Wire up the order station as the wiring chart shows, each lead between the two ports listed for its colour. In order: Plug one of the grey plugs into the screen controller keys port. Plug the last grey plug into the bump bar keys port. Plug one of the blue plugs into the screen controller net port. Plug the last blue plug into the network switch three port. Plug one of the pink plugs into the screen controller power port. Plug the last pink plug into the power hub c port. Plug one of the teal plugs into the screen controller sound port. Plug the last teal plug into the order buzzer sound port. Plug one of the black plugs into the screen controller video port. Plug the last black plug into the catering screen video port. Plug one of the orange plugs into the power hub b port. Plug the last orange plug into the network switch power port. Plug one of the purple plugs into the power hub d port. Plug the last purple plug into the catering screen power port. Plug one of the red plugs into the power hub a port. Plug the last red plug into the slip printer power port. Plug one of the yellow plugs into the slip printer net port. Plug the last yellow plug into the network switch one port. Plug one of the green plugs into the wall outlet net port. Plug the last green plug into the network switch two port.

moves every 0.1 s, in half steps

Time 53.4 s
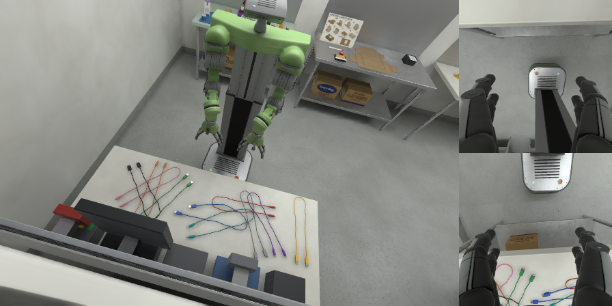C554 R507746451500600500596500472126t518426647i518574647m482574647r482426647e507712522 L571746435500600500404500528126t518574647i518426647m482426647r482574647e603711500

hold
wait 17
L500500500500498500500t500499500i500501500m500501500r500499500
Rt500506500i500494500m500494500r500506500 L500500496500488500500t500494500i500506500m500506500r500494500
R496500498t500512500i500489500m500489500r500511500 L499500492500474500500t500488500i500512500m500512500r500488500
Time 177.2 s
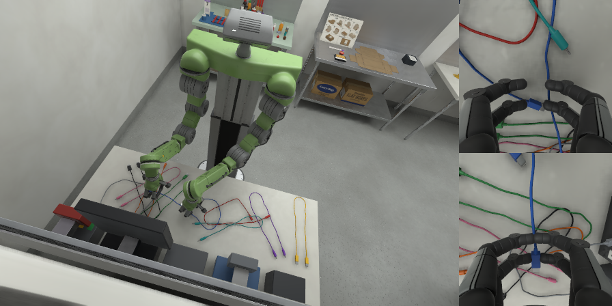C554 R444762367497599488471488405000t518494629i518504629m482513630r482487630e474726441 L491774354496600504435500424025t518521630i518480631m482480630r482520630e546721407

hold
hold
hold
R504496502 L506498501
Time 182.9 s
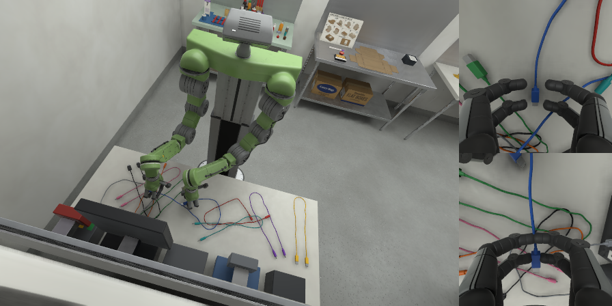C554 R444762367497599488471488405000t518494629i518504629m482513630r482487630e474726441 L487774364494600498540500408025t518521630i518480631m482480630r482520630e548728415

hold
hold
hold
hold
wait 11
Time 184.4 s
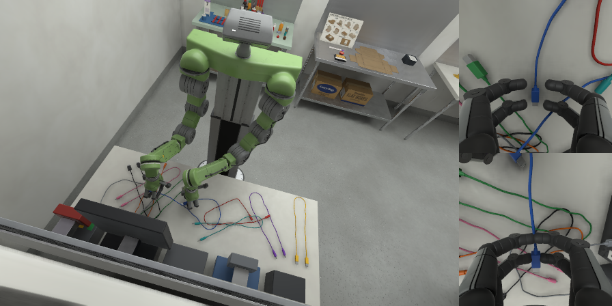C554 R444762367497599488471488405000t518494629i518504629m482513630r482487630e474726441 L487774364494600498539500408025t518521630i518480631m482480630r482520630e548728415

L500506502
L500514502
L500522500498498500500
L500526500
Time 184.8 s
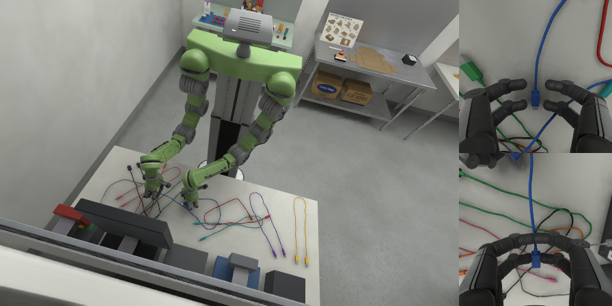C554 R444762367497599488471488405000t518494629i518504629m482513630r482487630e474726441 L487778364495600497540500408025t518521630i518480631m482480630r482520630e548729415

L500524500
L500518502
hold
L502502502
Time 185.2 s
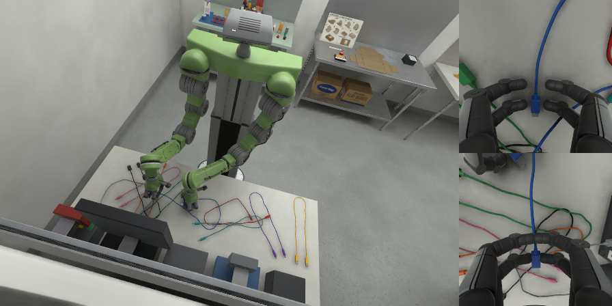C554 R444762367497599488471488405000t518494629i518504629m482513630r482487630e474726441 L487781364494600497540500408025t518521630i518480630m482480630r482520630e548730416

hold
hold
hold
hold
hold
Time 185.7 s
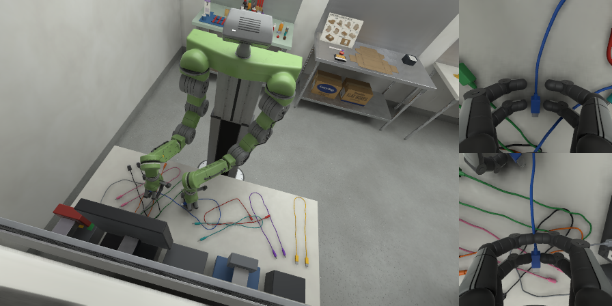C554 R444762367497599488471488405000t518494629i518504629m482513630r482487630e474726441 L487781364494600497540500408025t518521630i518480630m482480630r482520630e548730416

hold
hold
Li500499501
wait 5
Lt500495500i500504500m500505500r500495500
Li500505500
Lt500495500
Lt500497500i500505500m500505500r500495500
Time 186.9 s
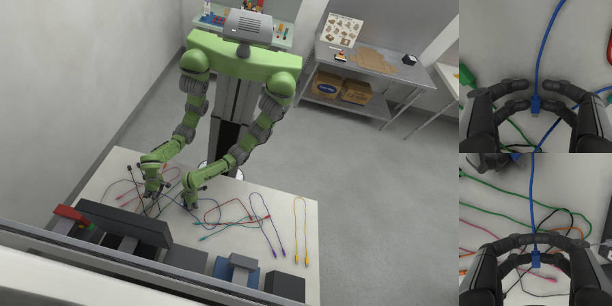C554 R444762367497599488471488405000t518494629i518504629m482513630r482487630e474726441 L487781364494600497540500408016t518516630i518484630m482484630r482516630e548730416

Lt500498500i500505500m500505500r500495500
Lt500497500r500495500
Lt500497500i500505500m500499500r500501500
Lt500496500i500505500
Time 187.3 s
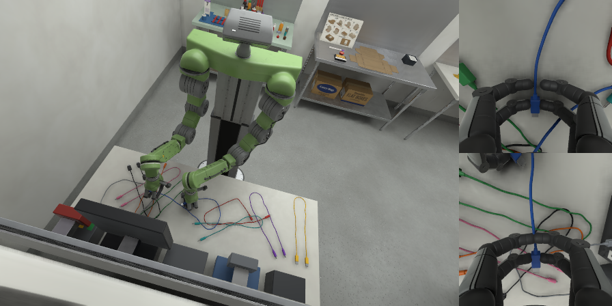C554 R444762367497599488471488405000t518494629i518504629m482513630r482487630e474726441 L487781364494600497540500408008t518513630i518489630m482486631r482514631e548730416

Lt500496500r500501499
Lt500496500i500505500
Lt500496500i500505500
hold
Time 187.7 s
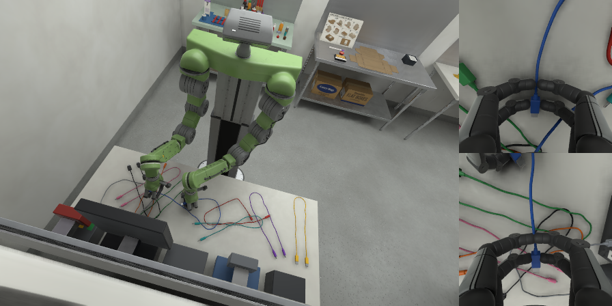C554 R444762367497599488471488405000t518494629i518504629m482513630r482487630e474726441 L487781364494600497540500408000t518509631i518493631m482485631r482515631e548730416

Lt500496500i500505500
Lt500497497i500506496m500506497r500494497
Lt500487490i500520485m500520487r500480488
Lt500479482i500530472m500530476r500470477
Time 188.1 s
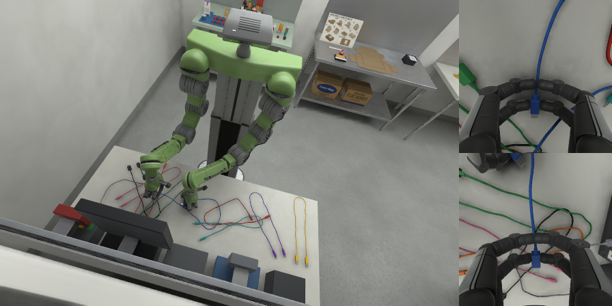C554 R444762367497599488471488405000t518494629i518504629m482513630r482487630e474726441 L487781364495600497540500408000t518508630i518494630m482487629r482513629e548730416

R502498502500496500500 L502496500t500477481i500532468m500532473r500468473
R506494501502486502500 L502488500i500530471m500533473
R510492499504468504500 L504478502
R516488498505446509500 L504464500t501481484
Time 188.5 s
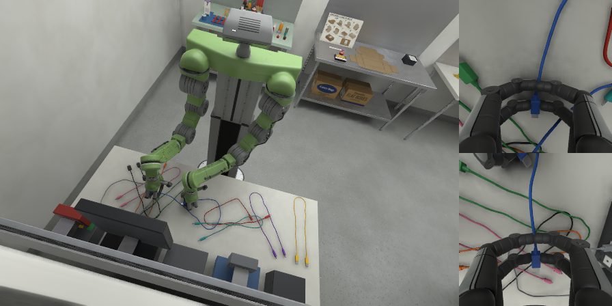C554 R445761366497599489482489402000t518494629i518504629m482513630r482487630e474725441 L487779364494600497540500408000t518505628i518496629m482487629r482513629e548729416

R518486498505432513500 L515452494498488502500r500467472
R522482498504422515500 L536444482497462506500
R522482498502418514500 L557442474495440509500
R524482499502418514500 L566440469491430511500
